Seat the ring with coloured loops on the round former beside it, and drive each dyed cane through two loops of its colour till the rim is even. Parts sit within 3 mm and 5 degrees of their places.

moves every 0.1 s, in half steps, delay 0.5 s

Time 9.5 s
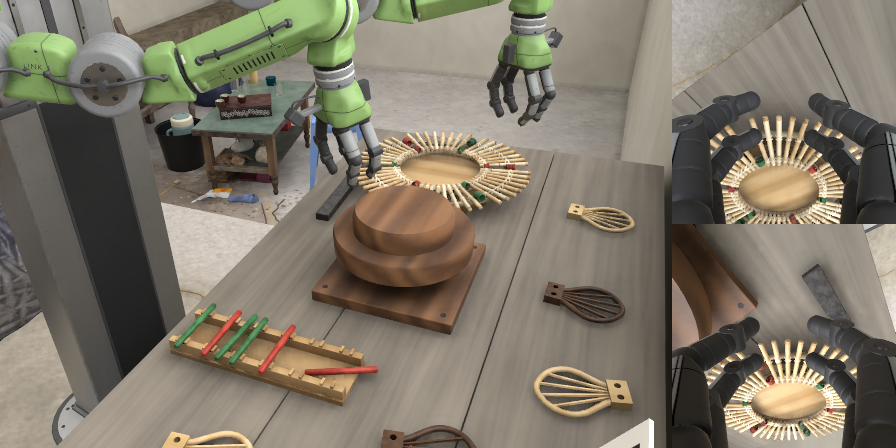C531 R503609472512599508446500584039t518472647i518528647m482528647r482472647e420561456 L583608523500600500554499416040t518528646i518472646m482472646r482527646e505551528

R499538503 L496536502
R498528501 L496524500
R498516501 L493514499
R504506503 L489506496
R508502507 L485502492
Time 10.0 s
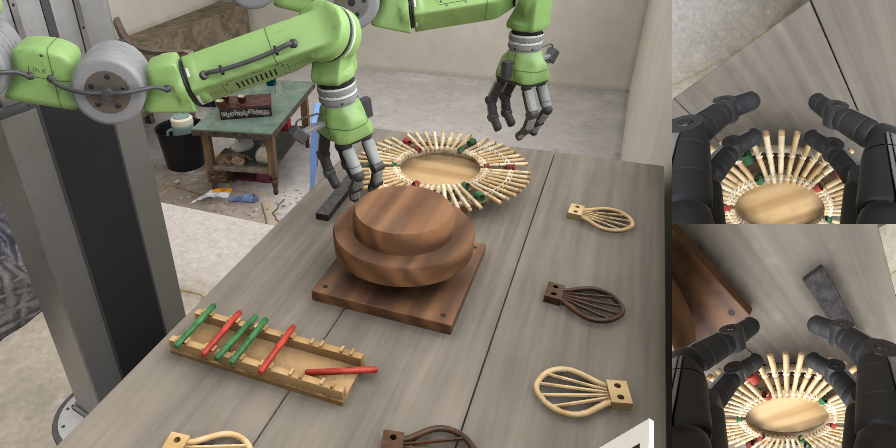C531 R504618473511599507446500584039t518472647i518528647m482528647r482472647e421565456 L583618525500600500554500416040t518528646i518472646m482472646r482527646e505554528

R511500508 L484500490
R510500506 L485498492501500502500
R507496505499500498500 L486498494r500501500
R505492506 L487494491
R505480506 L489488490m500501500
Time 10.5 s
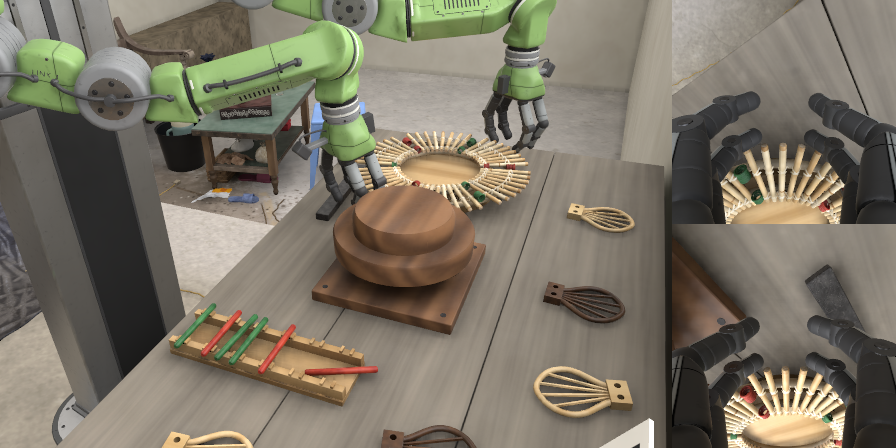C531 R505623474512599508446500584039t518472647i518528647m482528647r482472647e421566456 L582623524500600500554500416040t518528646i518472646m482472646r482527646e504556528

R506466504m500501500 L489478490498498501500
R504452505 L487462491
R504438505 L485448492499498503500m500502500
R504424498 L485434487
R502416490502496499500 L481426480497496504500r500502501
